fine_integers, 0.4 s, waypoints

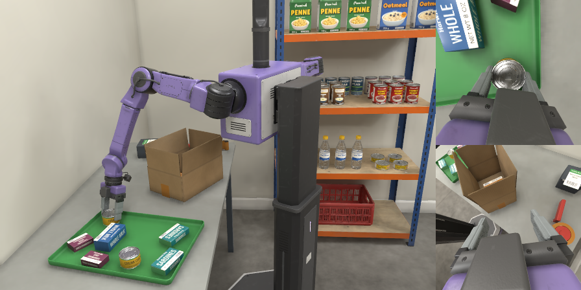R 424 -267 299, 20 71 -67, 96 -26 0, 94. L 449 466 36, -1 26 -97, 100 4 0, 65. Base. Camera -673 1216 777, 57 -74 -35, -80 -60 -4
42437,-26725,29878,-19842,-15152,-8787,9367,44894,46577,3620,-20415,-21163,-2669,6455,0,0,0

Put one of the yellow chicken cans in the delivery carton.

42415,-26694,29896,-19843,-15152,-8783,9357,44909,46573,5506,-20416,-21163,-2673,6166,1,-1,-8
